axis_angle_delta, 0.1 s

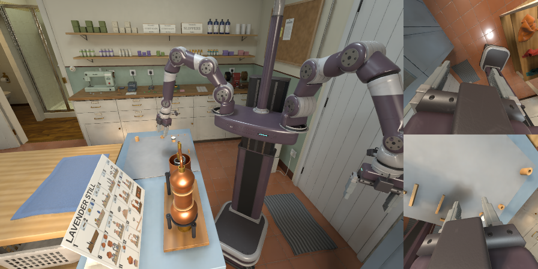R 175 -564 1014, 7 -22 -97, -14 -97 21, 50. L 332 457 1116, 0 0 -100, 0 -100 0, 94. Base. Camera 966 200 1585, -76 -44 -48, -50 86 1

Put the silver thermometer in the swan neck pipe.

right position: -1.5 -0.8 -0.5; rotation: 0.73 0.54 0.42 2.9
left position: 0.0 0.0 0.0; rotation: 0.71 -0.70 0.01 0.1
base: 0.0 0.0 0.0
